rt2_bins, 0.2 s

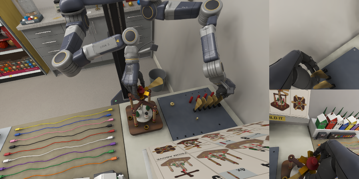R 503 41 245, 12 25 -96, 82 -57 -5, 33, tips 15 13 124, 15 80 125, 6 43 74, -10 41 66, -21 39 60. L 539 472 109, 0 0 -100, -1 -100 0, 10, tips 15 -34 124, 23 -60 126, 6 -59 125, -10 -40 66, -21 -39 60. Base. Camera 883 -16 708, -65 5 -76, 19 98 -9

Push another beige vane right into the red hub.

0 128 128 128 128 128 128 167 128 128 128 128 128 128 128 128 128 128 128 128 128 128 128 128 128 127 128 128 128 228 128 128 128 128 128 128 128 128 128 128 128 128 128 128 128 128 128 128
